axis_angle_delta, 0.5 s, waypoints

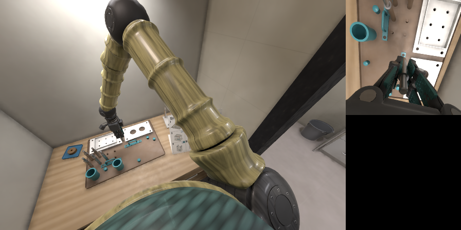R 746 -35 165, 1 1 -100, 95 -30 0, 14. Base. Head -36 43. Camera 118 -49 829, 59 -42 -68, -58 -81 0

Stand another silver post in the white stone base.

position: -2.3 -18.1 -0.2; rotation: -0.82 0.58 -0.03 0.4; gripper: 0.0
base: 0.0 0.0 0.0
head: 0.1 0.0
